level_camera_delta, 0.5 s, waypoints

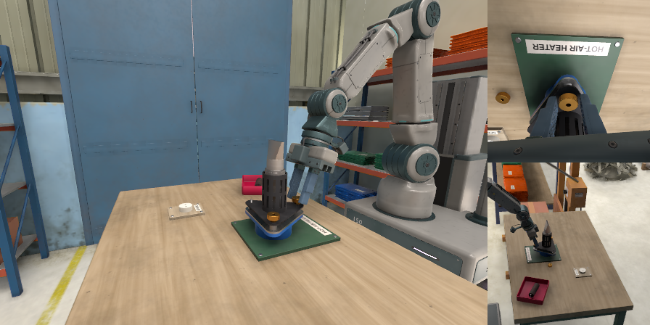R 127 186 508, -30 94 -17, 49 0 -87, 29. Camera 270, 0 20 98, 100 0 0

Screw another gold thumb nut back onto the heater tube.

R488501498500484500500
